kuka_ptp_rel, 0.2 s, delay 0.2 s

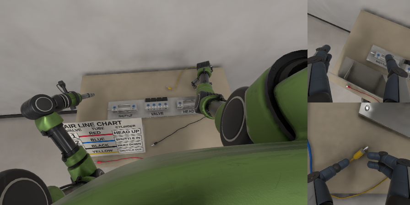R joints 32 24 47 -28 -53 -118, 505 -514 870, -3 17 -98, -16 97 17, 37, tips 0 -29 130, 12 26 131, -12 26 131. L joints 13 -5 131 39 -101 87, 490 246 1174, 47 13 -87, 9 -99 -10, 126, tips 0 75 145, 12 -74 147, -12 -74 147. Torso joints 840. Base. Head -19 67. Camera 89 -20 1822, 37 -13 -92, -32 -95 0

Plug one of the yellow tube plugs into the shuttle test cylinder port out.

R: PTP_REL {A1 -1.78, A2 -2.13, A3 5.07, A4 0.54, A5 -2.04, A6 -2.60}
R: GRIP(27.5)
R: SET_thumb({thumb_x 0.0, thumb_y 1.2, thumb_z -2.5})
R: SET_index({index_x 0.0, index_y 0.4, index_z -1.1})
R: SET_middle({middle_x 0.0, middle_y 0.4, middle_z -1.1})
